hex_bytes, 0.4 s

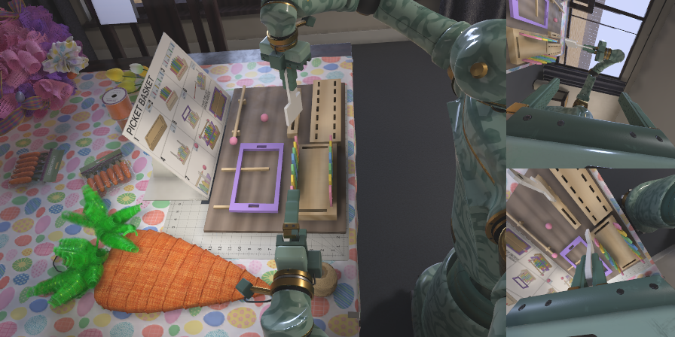R -34 755 934, 0 100 1, 83 0 -56, 8. L -37 707 502, 12 0 99, -1 -100 0, 110. Base. Camera 1011, -12 74 66, 99 16 0

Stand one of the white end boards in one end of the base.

45EB1B8018057F5D74FF2800800800800800800000800800800
